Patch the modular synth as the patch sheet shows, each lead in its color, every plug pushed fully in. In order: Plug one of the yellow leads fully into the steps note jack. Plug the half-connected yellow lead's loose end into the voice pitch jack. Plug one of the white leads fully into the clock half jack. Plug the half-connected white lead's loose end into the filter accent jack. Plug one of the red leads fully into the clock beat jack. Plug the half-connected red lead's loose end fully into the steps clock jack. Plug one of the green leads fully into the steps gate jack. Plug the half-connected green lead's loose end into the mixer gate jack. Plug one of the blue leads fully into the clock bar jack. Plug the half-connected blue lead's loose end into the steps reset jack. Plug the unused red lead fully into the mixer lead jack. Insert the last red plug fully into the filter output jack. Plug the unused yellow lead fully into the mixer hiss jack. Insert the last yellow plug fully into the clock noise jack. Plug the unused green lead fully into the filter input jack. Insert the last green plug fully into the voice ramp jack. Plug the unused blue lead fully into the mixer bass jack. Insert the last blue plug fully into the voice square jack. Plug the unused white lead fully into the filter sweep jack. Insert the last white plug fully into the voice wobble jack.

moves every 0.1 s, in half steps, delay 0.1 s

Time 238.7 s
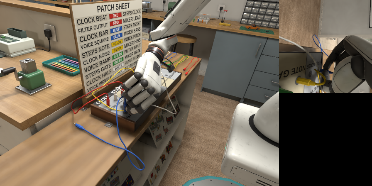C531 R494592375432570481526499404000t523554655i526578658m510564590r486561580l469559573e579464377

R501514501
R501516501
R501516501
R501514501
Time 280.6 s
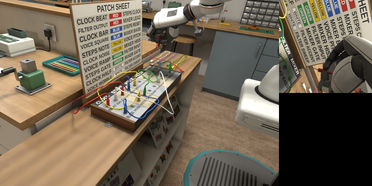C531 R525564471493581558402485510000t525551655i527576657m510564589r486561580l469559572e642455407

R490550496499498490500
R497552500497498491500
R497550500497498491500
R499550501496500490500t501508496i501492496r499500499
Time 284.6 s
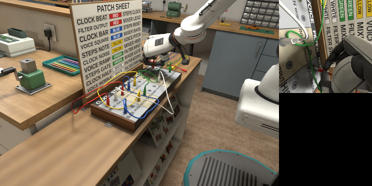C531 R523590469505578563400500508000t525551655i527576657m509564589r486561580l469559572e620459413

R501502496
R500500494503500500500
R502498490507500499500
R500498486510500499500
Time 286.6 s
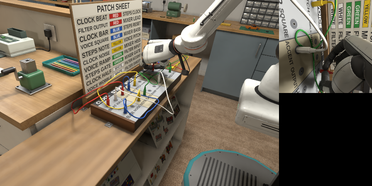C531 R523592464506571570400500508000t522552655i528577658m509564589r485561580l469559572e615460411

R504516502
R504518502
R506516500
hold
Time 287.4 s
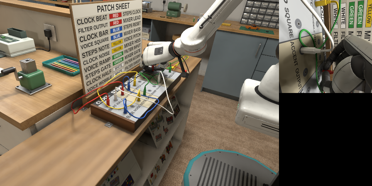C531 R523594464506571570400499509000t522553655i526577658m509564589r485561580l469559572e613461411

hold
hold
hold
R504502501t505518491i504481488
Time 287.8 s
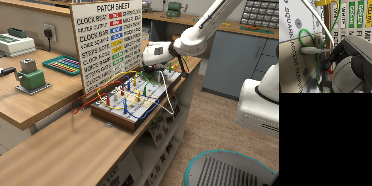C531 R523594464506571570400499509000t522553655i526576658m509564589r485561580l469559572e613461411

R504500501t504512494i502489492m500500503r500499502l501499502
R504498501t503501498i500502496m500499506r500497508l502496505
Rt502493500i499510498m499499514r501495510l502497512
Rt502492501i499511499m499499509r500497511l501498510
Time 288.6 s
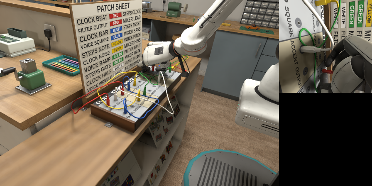C531 R524594464506571570400500508010t525544655i525589657m509562603r486557593l470556584e613461411

Rm500500503
R501490504
R501480507
R501474510
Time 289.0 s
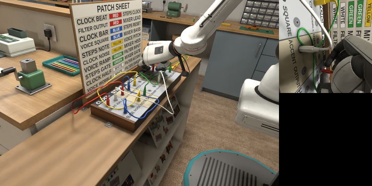C531 R524593465506571570400500508008t525545655i525588656m509562605r486557594l470556585e614461411

R501478510
R501486507
hold
hold
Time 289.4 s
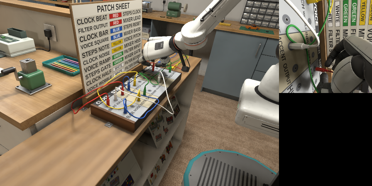C531 R523589466506571570400500508008t525546655i525588656m509562605r486557594l470556585e618460411

R503498500
Rt500502500i500497500
Rt500504500i500495500
hold
Rt499504500i500495500
Rt500503500i501495500
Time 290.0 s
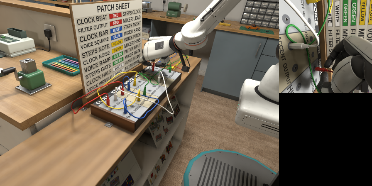C531 R524589466506571570400500508003t525549655i525584657m509562605r486557594l470556585e618459411

Ri501495500
Rt500503500i501495500
Rt500504500i500495500
Rt500499500i500499500
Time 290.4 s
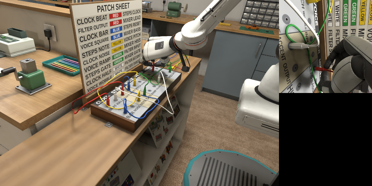C531 R524589466506571570400500508000t524552655i526579657m509562605r486557594l470556585e618459411

Rt501505497i501494496m500500498r500500498l500500499
Rt501512494i502488493m500499495r500500496l500500496
Rt502517492i503484491r500500496l501500496
Ri503485492m500500495r500500496l501501496
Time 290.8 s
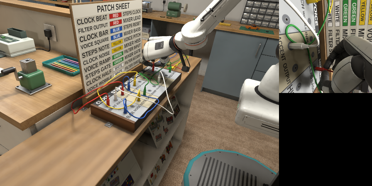C531 R524589466506571570400500508000t524554654i526577656m509561602r486557591l470556582e618459411

Ri503485492m500500495r500500496l501501496
Rt502516492i501484491r500500496
Ri501483490m500500496r500501496l500501497
Ri503484491m500500496r500501496l500501497
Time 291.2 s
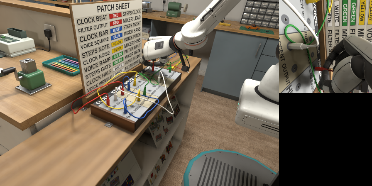C531 R523589466506571570400500509000t524555654i527576656m509561597r486557587l470557578e618459411

Rm500500496r500501496l500501497
R504502499m500501496r500501496l500501497
R507504499
R507510499m500502498r499502498l500501498
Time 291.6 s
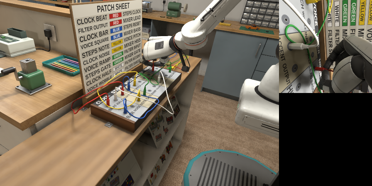C531 R524589466506571570400500509000t524555654i526576656m509561592r486558582l469558574e618459411

R506514500
R506518500
R506522500m500501499r500502499
hold
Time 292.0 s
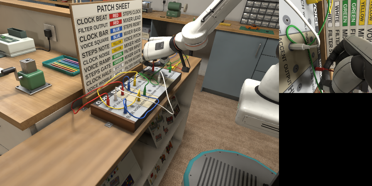C531 R523589466505571570400499509000t523555654i526576656m509563590r486560580l469559573e617460411

hold
hold
hold
hold
R507506499t504514493i503486493m500499501r500499500l500500501
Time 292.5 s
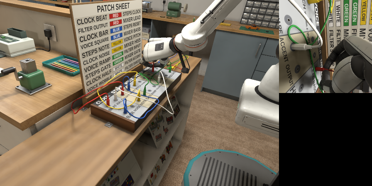C531 R523590466505571570400499509000t523555654i526576655m509564589r486561580l469559572e616460411

R507502499t503505497i501496497m500501504r500498505l501497503
Rt501495500i499507500m500499508r500495508l501499506
R506506497t500491501i496510500m500497512r500498507l501498507
Rt500490502i497511501m500498511r500499504l500499505
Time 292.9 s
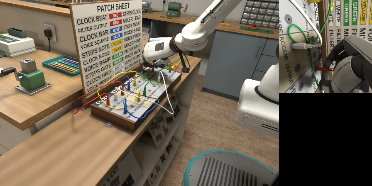C531 R524591466506571570400500509000t524551654i527582656m509563597r486557587l469557578e617460411

Rt500493501m500500508r500500503l500499502
Ri499502500m500500503r500500503l500500502
Rm500500502r500500503l501500502
R501496499r500500503l501500502
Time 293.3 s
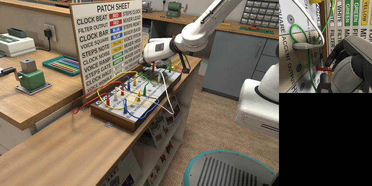C531 R524591466506571570400500509010t525544655i525589657m509562605r486557591l469556581e617460411

R502482490500498503500i500499500r500500503l501500502
R503466480501494507500t500501500l500500502
R505448479503494511500
R507434485500496514500l500499501
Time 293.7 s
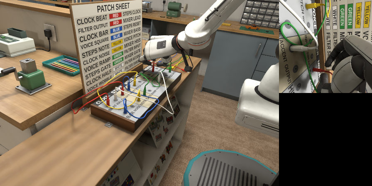C531 R524586463502570571400496506009t525545655i525588657m509562605r486557593l470556584e620459410

R524434505488500514500
R545442529479504512500
R557464548470508509500
R562484559466510505500
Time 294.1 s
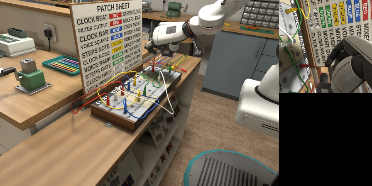C531 R530573465494577563401487508009t525545655i525588657m509562605r486557594l469555584e639456408

R564498564465512504500
R561506561465514504500
R561514561466514502500
R558520561466514502500
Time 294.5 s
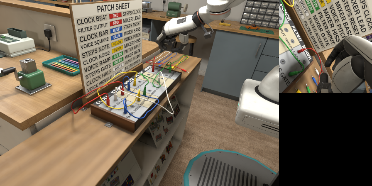C531 R545574478497593537403488521009t525545655i525588657m509562605r486557594l469555584e649456403

R555522558465514504500
R557524556465514504500
R557522556466512505500
R557520553467512506500
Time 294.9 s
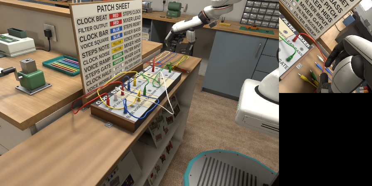C531 R556578488495599514406491532009t525545655i525588657m509562605r486557594l469555584e644455406

R557518553467512506500
R556516552467510509500
R557518553466508511500
R556522552467506512500
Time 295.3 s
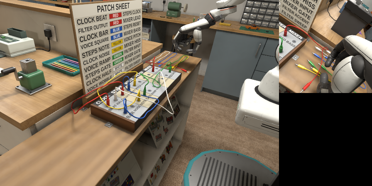C531 R569582499486598485410494542009t525545655i525588657m509562605r486557594l469555584e638457424

R547540543469504511500
R536560535470502506500
R518564519477502502500
R505550509487502498500
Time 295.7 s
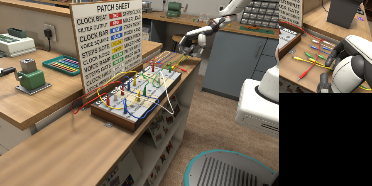C531 R577592506480592466411497545009t525545655i525588657m509562605r486557594l469555584e637463441

R500526500
hold
R500498497501500499500
hold
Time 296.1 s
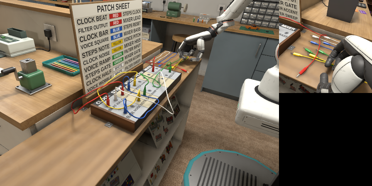C531 R577597506481591462411500545009t525545655i525588657m509562605r486557594l469555584e635467449

hold
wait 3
R499500499
hold
hold
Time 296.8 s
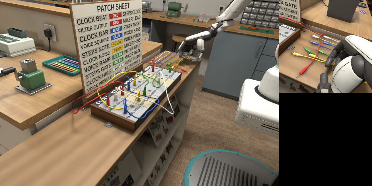C531 R577597506481591462411500545009t525545655i525588657m509562605r486557594l469555584e635466449

R500498497
hold
R497498497500496500500
R494498497500486503500
R490500496500478503500
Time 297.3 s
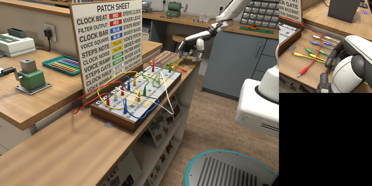C531 R576597506482591462410500543009t525545655i525588657m509562605r486557594l469555584e635467449

R486500494498472504500
R483500491499466504500
R483500491500466503500
R483498491499466501500
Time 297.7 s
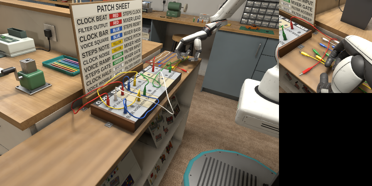C531 R573597504490590458402497518009t525545655i525588657m509562605r486557594l469555584e631472456

R483498491499464501500
R482500493500464503500
R483500491501464501500
R483498491500466500500
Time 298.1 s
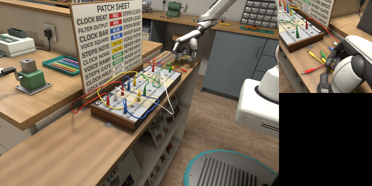C531 R570597502501590457401496490009t525545655i525588657m509562605r486557594l469555584e626477462

R482498490500466500500
R483498488500466500500
R485498490501464499500
R485500490501464499500
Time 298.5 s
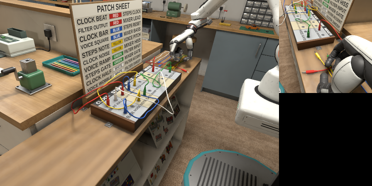C531 R567597501511591459406497466009t525545655i525588657m509562605r486557594l469555584e621480464

R485500490501466499500
R485498490501466499500
R485498490500468497500
R487498490501472496500
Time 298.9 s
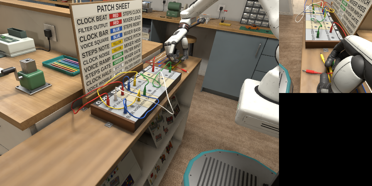C531 R564597499523591465418498442009t525545655i525588657m509562605r486557594l469555584e614485466

R493498493501478499500
R496498496500488500500
hold
hold
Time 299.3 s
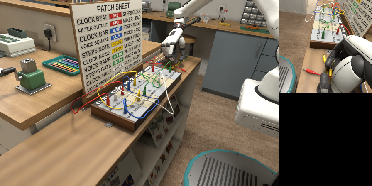C531 R562597498528591469427500432009t525545655i525588657m509562605r486557594l469555584e610489467

R501498499500500500500
hold
R506502492
R516512479503498500500
R526520469504498502500
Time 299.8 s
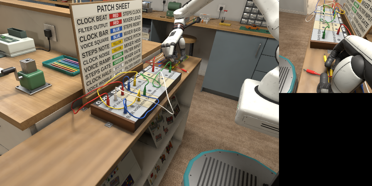C531 R563598497529591469427500432009t525545655i525588657m509562605r486557594l469555584e610488467

R528522468503498503500
R523522475
R514522483500498500500
R509522492499500499500
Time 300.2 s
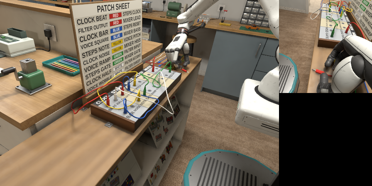C531 R568603492528591471428500431009t525545655i525588657m509562605r486557594l469555584e612485464

R506522494499502499500
R504518496499504499500
hold
hold
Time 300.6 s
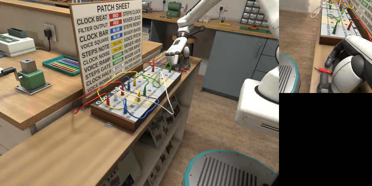C531 R569607491529591470427500432008t525546654i525588656m509562605r486557594l469555584e611486466

Rt500502499i500498499m500500498r500500499l501500499
Rt500504499i501496499m500499495r500500496l501501496
Rt500503499
R501500499m500500495r500500496l501501496
R501494499t500502500i500499500m500500495r500500496l501501497
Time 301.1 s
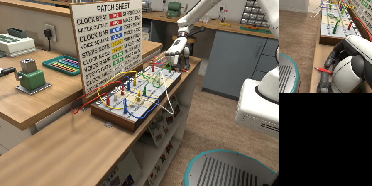C531 R569607491529591470427500432003t525548653i526584655m509561601r486557591l470556581e611486466

R501488499i500499500r500500496l501501497
R501482499t500502500i500498500m500500496r500501496l500501497
R499478501t500502500m500500496r500501496l500501497
R497478503t499500501i499500501m499501509r500500508l500498507
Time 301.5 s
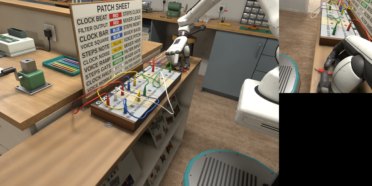C531 R569605491529591470427500432001t525550653i526583655m509561596r486558586l470557577e612485465

R494478506t499503502i500497502
R494480506t499503501
R496486504t500504500i501495500
Rt500504500i500494500
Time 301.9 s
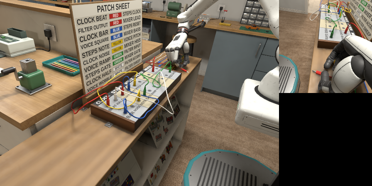C531 R568600492529591470427500432000t524553655i526580657m509562604r486557594l470555584e612484464

Rt500504500i500494500m500500501
hold
R506506494t500504500
R512516489t501501499i501497498m500500499r499500499
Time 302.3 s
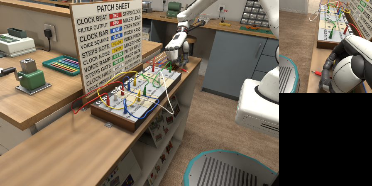C531 R568600492529591470427500432000t524557655i526576658m509561605r486558594l470555584e612484464

R510520487t501503498i502494497m500500496r499500496l500501497
R506518492t500502499i501496498m499500495l501500496
R504518496t500502499m500500495r500500496l501501496
R503518497500500500500m500500496r500500496l501501497
